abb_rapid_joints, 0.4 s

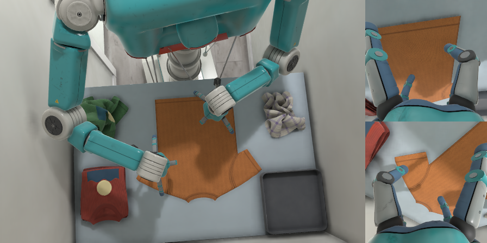R joints 45 37 -46 97 58 -100 -30, 450 -202 908, 0 0 -100, 10 100 0, 86, tips 0 -53 123, 96 0 108, 0 47 123, -96 0 108. L joints 31 7 -51 105 31 -115 8, 314 31 874, 0 1 -100, -47 88 1, 85, tips 0 53 123, 96 0 109, 0 -46 123, -96 0 109. Torso joints 531. Base. Camera 455 -118 1932, -13 3 -99, 24 97 0
T_ROB_R: MoveAbsJ [45.3,36.8,-46.3,96.7,58.1,-99.5,-30.2], vmax, fine, tool0;
T_ROB_R: g_MoveTo 86.1;
T_ROB_R: Set_thumb [0.0,-52.6,123.2];
T_ROB_R: Set_index [96.3,0.0,108.3];
T_ROB_R: Set_middle [0.0,46.9,123.4];
T_ROB_R: Set_ring [-96.4,0.0,108.4];
T_ROB_L: MoveAbsJ [31.4,6.5,-50.8,105.0,31.0,-115.2,7.7], vmax, fine, tool0;
T_ROB_L: g_MoveTo 85.4;
T_ROB_L: Set_thumb [0.0,52.6,123.2];
T_ROB_L: Set_index [95.9,0.0,108.6];
T_ROB_L: Set_middle [0.0,-46.2,123.3];
T_ROB_L: Set_ring [-95.9,0.0,108.6];
Set_torso [531.2];
Set_base [0.0,0.0,0.0];

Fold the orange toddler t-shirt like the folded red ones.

T_ROB_R: MoveAbsJ [42.9,39.6,-45.4,91.8,57.7,-95.1,-35.2], vmax, fine, tool0;
T_ROB_R: g_MoveTo 58.1;
T_ROB_R: Set_thumb [0.0,-40.0,123.3];
T_ROB_R: Set_index [96.7,0.0,108.3];
T_ROB_R: Set_middle [0.0,28.9,123.5];
T_ROB_R: Set_ring [-96.7,0.0,108.3];
T_ROB_L: MoveAbsJ [34.7,1.0,-55.7,99.1,31.3,-112.9,26.2], vmax, fine, tool0;
T_ROB_L: g_MoveTo 56.9;
T_ROB_L: Set_thumb [0.0,40.1,123.3];
T_ROB_L: Set_index [95.9,0.0,108.4];
T_ROB_L: Set_middle [0.0,-27.7,123.4];
T_ROB_L: Set_ring [-95.9,0.0,108.4];
